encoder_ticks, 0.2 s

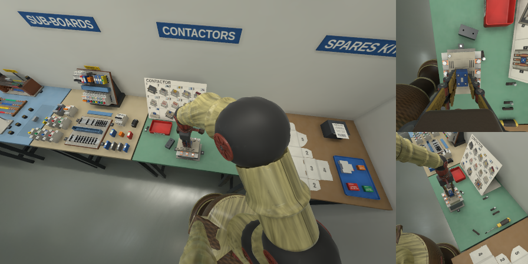R joints -56 10 36 96 0 37 -52, 324 430 151, 0 0 -100, 95 30 0, 29. Torso joints 261. Camera 32 225 933, 43 20 -88, 43 -90 0
1416,2167,2458,3143,2049,2468,1457,29,261

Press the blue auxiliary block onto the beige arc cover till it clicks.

1416,2170,2459,3142,2047,2467,1459,19,261
